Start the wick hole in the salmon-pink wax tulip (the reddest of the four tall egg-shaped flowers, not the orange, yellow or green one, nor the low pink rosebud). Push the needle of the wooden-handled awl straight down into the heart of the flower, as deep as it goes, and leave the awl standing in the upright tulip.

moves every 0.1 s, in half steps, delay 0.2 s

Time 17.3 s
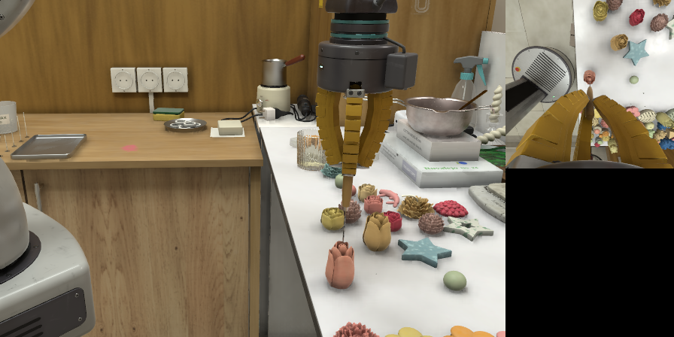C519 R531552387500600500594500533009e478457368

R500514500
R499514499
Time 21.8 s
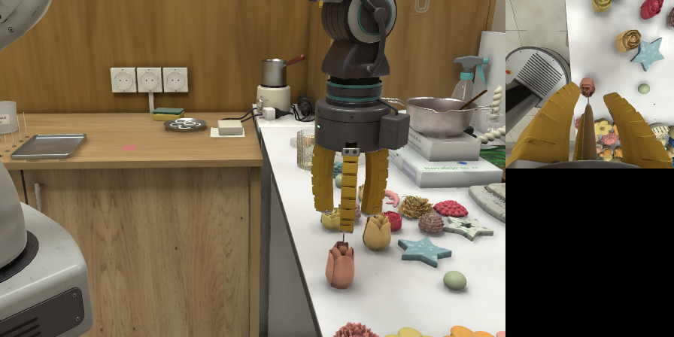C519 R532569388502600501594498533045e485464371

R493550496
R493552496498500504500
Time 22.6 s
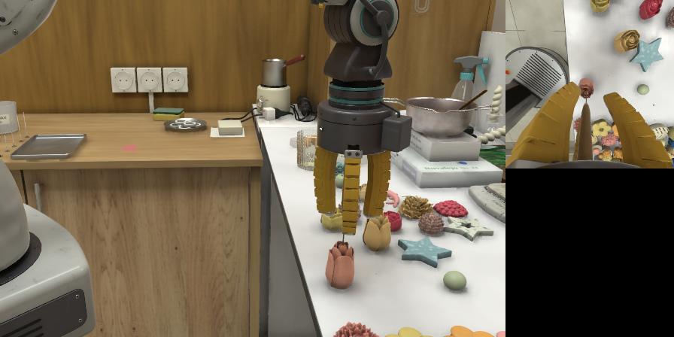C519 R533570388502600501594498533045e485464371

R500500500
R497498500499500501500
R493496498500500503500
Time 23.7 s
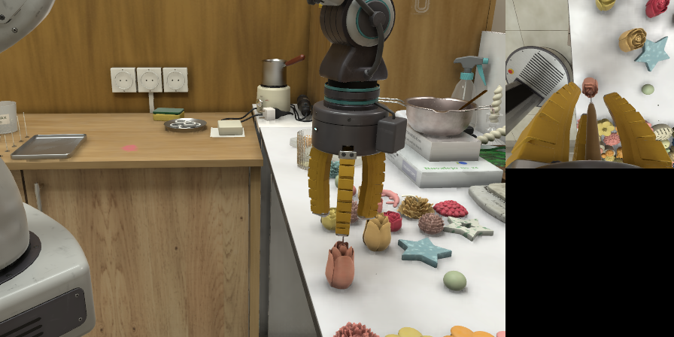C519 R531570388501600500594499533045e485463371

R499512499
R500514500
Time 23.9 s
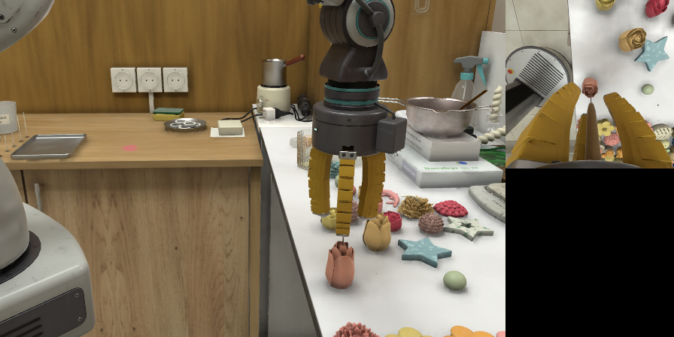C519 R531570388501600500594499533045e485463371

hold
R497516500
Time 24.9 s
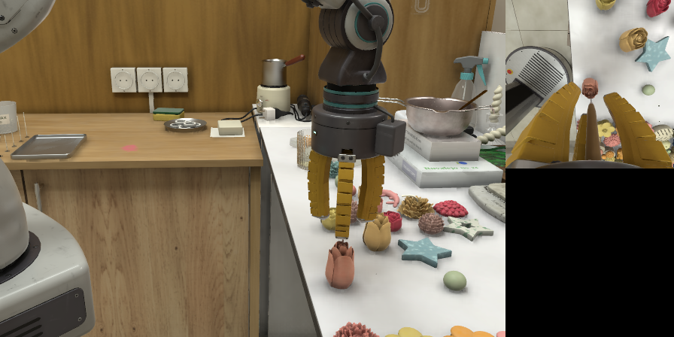C519 R531571388501600500594499533045e485464371

R499514499
R499514499
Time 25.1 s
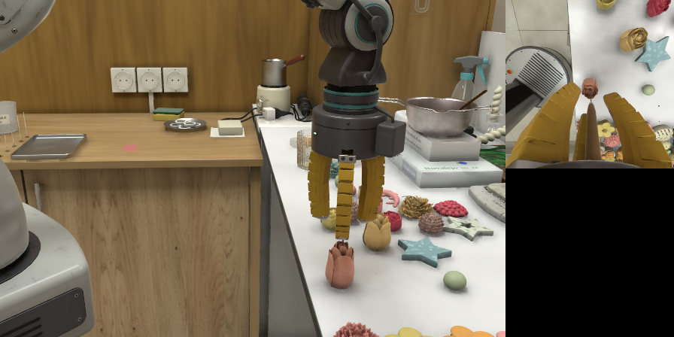C519 R531571388501600500594499533045e485464371

R497516500
hold
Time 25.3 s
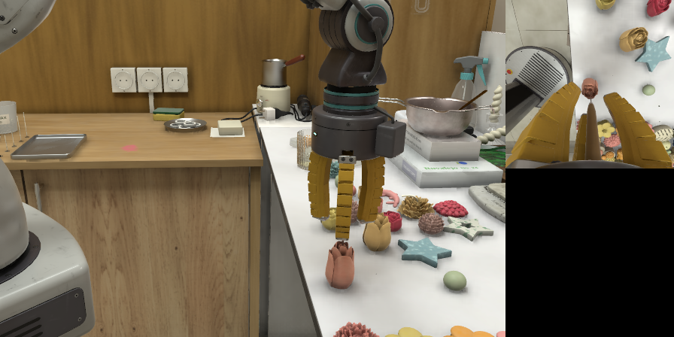C519 R531571388501600500594499533045e486464372

R496516498
hold
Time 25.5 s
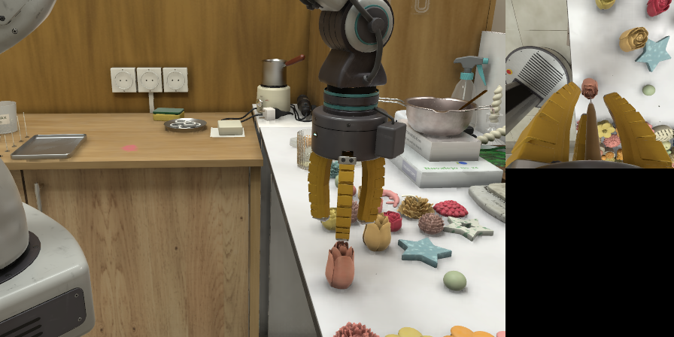C519 R531571388501600500594499533045e486464372

R499516499
hold
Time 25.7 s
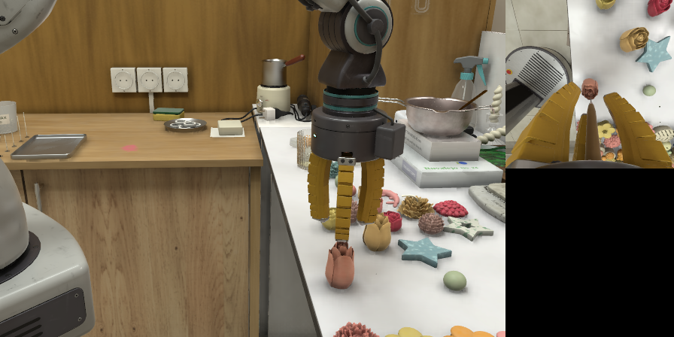C519 R531572388501600500594499533045e486464372

hold
hold
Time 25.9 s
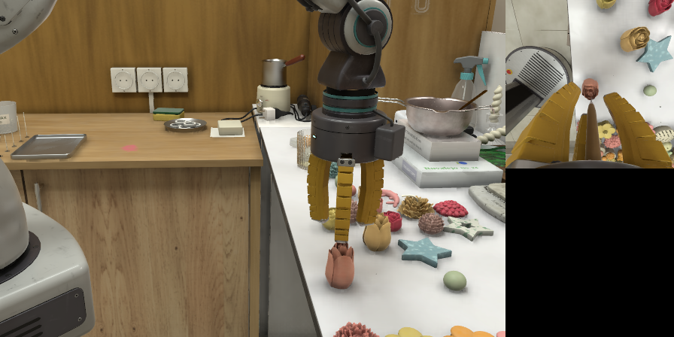C519 R531572388501600500594499533045e486464372

hold
hold
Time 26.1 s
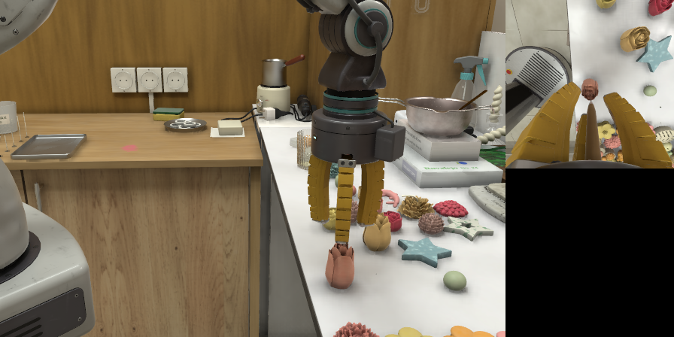C519 R531572388501600500594499533045e486465372

R499512499
hold
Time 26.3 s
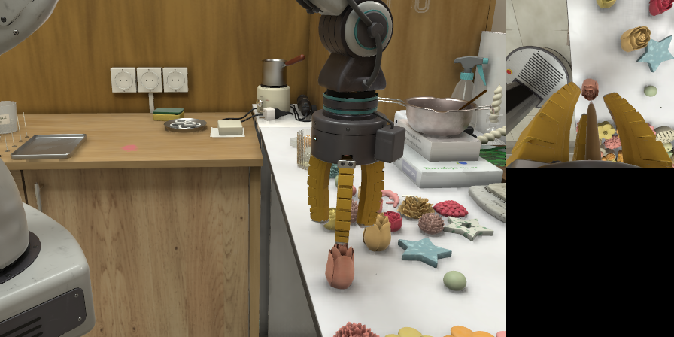C519 R531572388501600500594499533045e486465372

R499512499
R499514499
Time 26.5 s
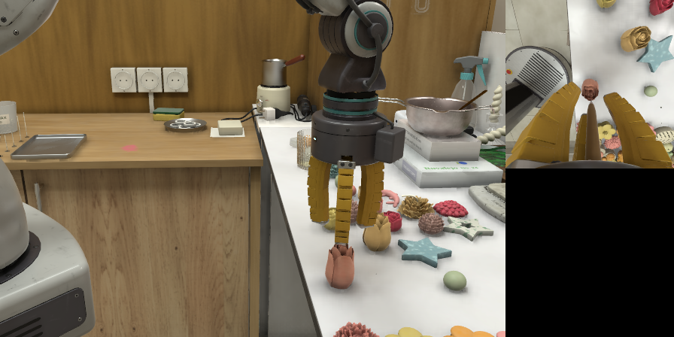C519 R531573388501600500594499533045e486465372

hold
R497514500
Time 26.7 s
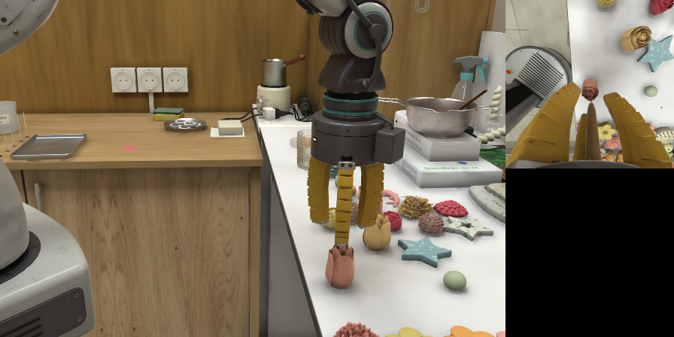C519 R531573388501600500594499533045e486465372

hold
R499514499
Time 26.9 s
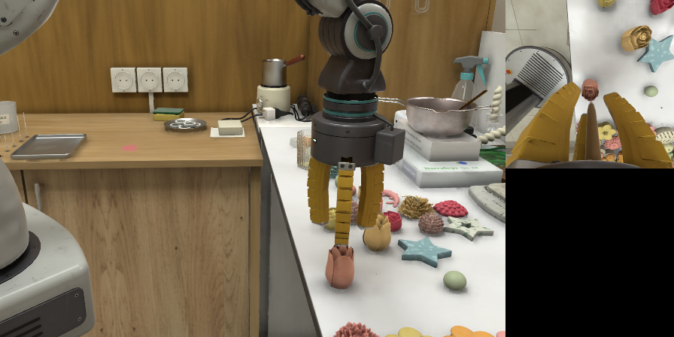C519 R531573388501600500594499533045e486465372

R499514499
R499514499
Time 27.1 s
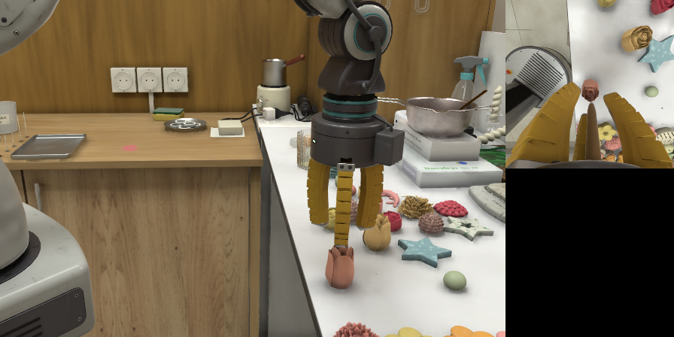C519 R531573388501600500594499533045e487465372

hold
R499514499
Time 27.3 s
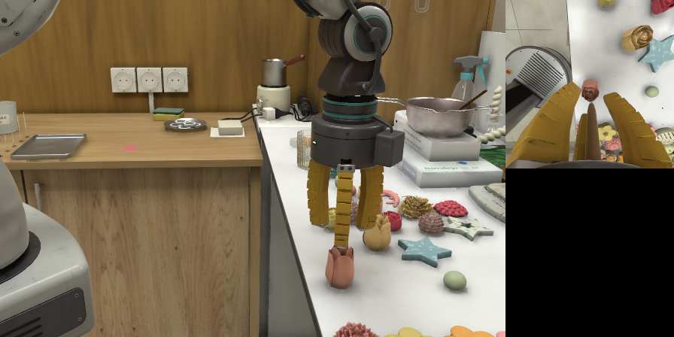C519 R531574388501600500594499533045e487465372

R499514499
R499514499
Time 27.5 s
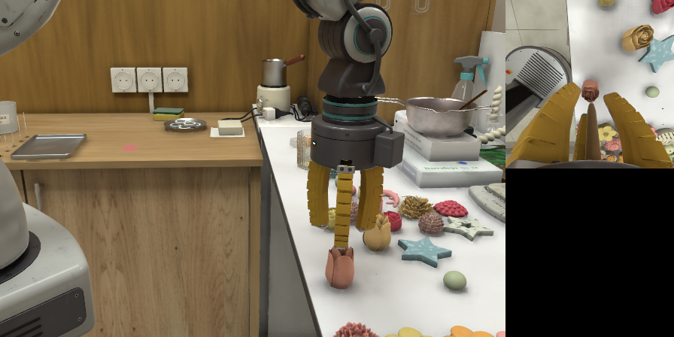C519 R531574388501600500594499533045e487465372

hold
R497514500
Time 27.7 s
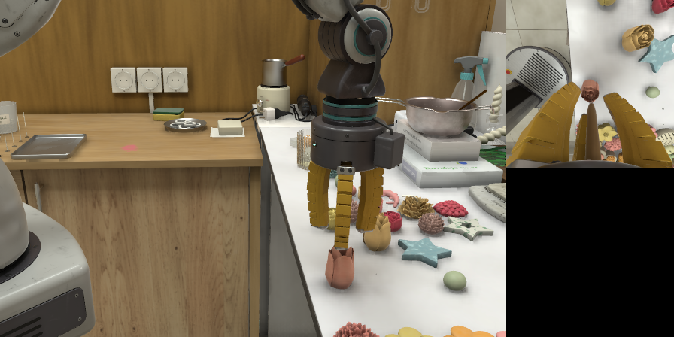C519 R531574388501600500594499533045e487466372

hold
R499514499
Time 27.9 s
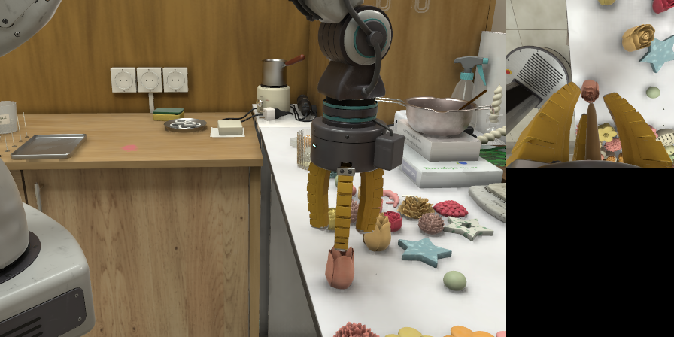C519 R531575388501600500594499533045e487466372

hold
R499514499
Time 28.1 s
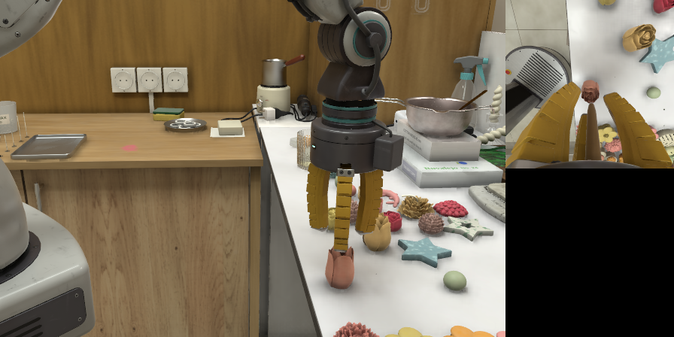C519 R531575388501600500594499533045e487466372

hold
R497514500
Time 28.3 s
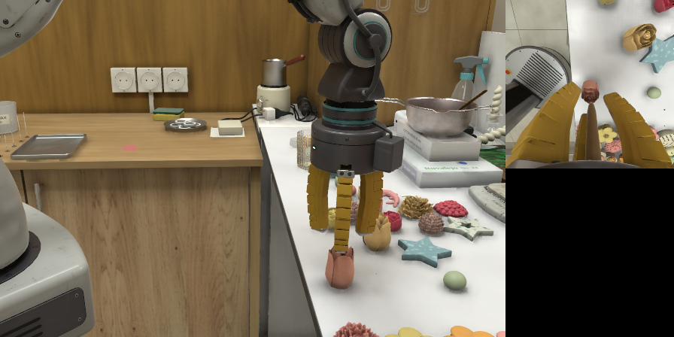C519 R531575388501600500594499533045e488466372

hold
R499512499
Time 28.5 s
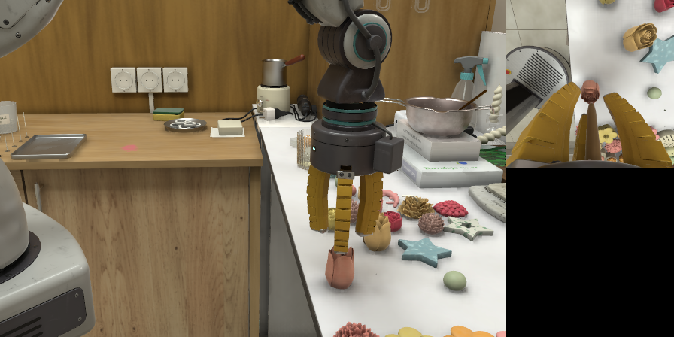C519 R531576388501600500594499533045e488466372

R499512499
hold
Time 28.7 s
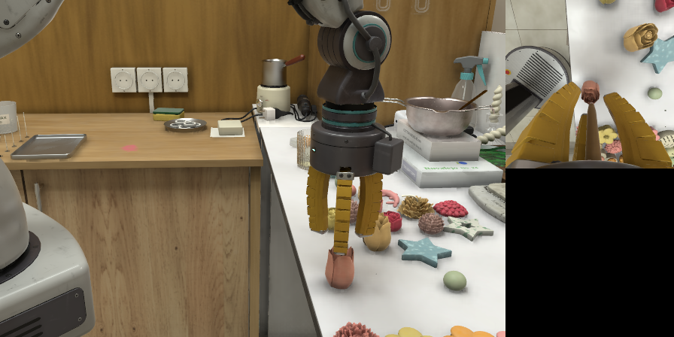C519 R531576388501600500594499533045e488466372

hold
hold
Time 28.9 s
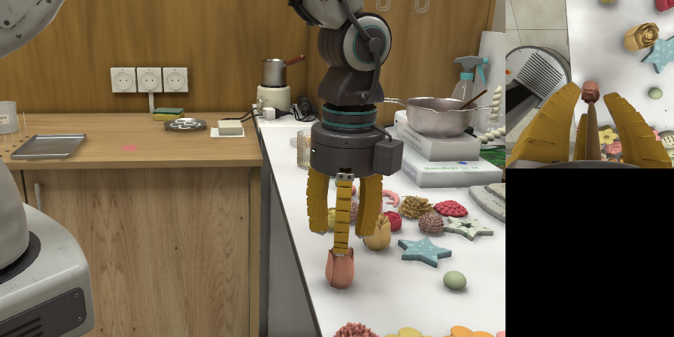C519 R531576388501600500594499533045e488467372

hold
R500510500
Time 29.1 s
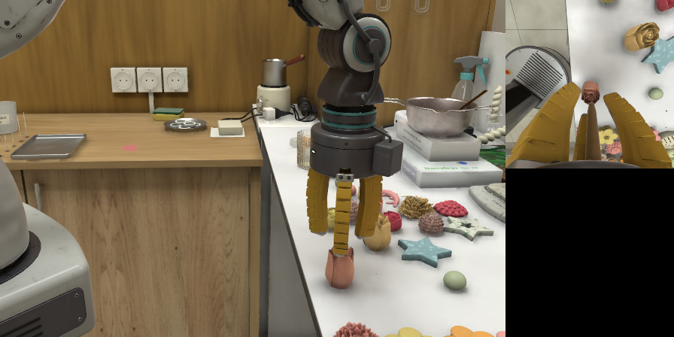C519 R531577388501600500594499533045e488467372

hold
R499512499
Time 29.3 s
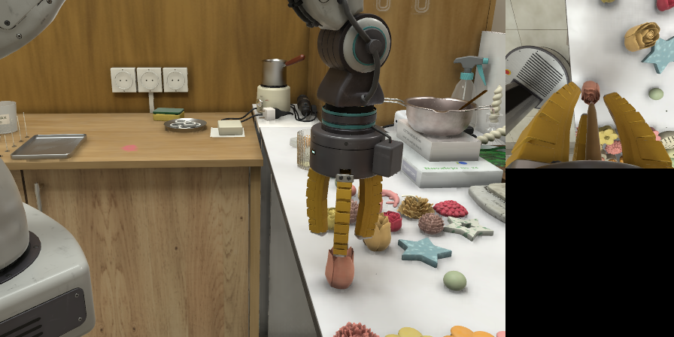C519 R531577388501600500594499533045e488467372

R499512499
R499512499
